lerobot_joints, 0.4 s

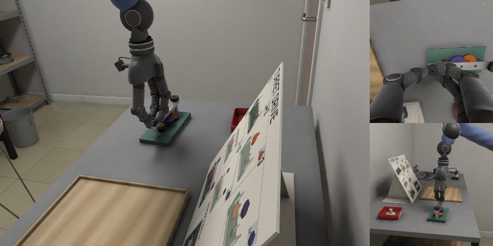R joints 117 26 -108 109 -78 20 111, 706 -62 903, 1 -1 -100, 49 87 -1, 15, tips 0 -20 177, 15 19 178, -15 16 177. Torso joints 505. Base. Camera 796 -805 1282, -1 88 -48, 100 -4 -8
{"j1.pos": 116.9, "j2.pos": 26.2, "j3.pos": -107.6, "j4.pos": 109.5, "j5.pos": -77.7, "j6.pos": 20.1, "j7.pos": 110.9, "grip.pos": 10, "thumb_x.pos": 0.0, "thumb_y.pos": -19.8, "thumb_z.pos": 176.7, "index_x.pos": 15.2, "index_y.pos": 19.2, "index_z.pos": 177.6, "middle_x.pos": -15.2, "middle_y.pos": 16.0, "middle_z.pos": 177.2, "t1.pos": 504.8, "forward.pos": 0.0, "left.pos": 0.0, "turn_left.pos": 0.0}

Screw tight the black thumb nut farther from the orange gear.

{"j1.pos": 118.6, "j2.pos": 25.6, "j3.pos": -109.8, "j4.pos": 109.6, "j5.pos": -75.6, "j6.pos": 21.1, "j7.pos": 144.8, "grip.pos": 0, "thumb_x.pos": 0.0, "thumb_y.pos": -16.3, "thumb_z.pos": 175.7, "index_x.pos": 15.2, "index_y.pos": 17.7, "index_z.pos": 177.6, "middle_x.pos": -15.2, "middle_y.pos": 15.1, "middle_z.pos": 177.7, "t1.pos": 503.9, "forward.pos": 0.0, "left.pos": 0.0, "turn_left.pos": 0.0}
